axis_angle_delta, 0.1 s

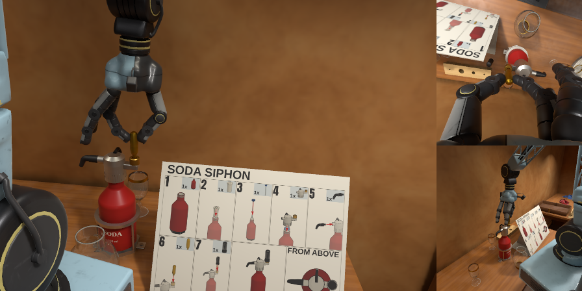R 468 37 322, -2 4 -100, -37 93 5, 11, tips 0 -19 175, 30 95 176, 0 16 177, -30 95 176. Camera -153 -309 632, 88 22 -43, 27 -96 7

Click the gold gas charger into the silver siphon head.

position: 0.0 0.0 -0.6; gripper: 0.0; thumb: 0.0 1.9 -0.8; index: 0.0 0.1 0.0; middle: 0.0 -2.8 -1.4; ring: 0.0 0.0 0.0
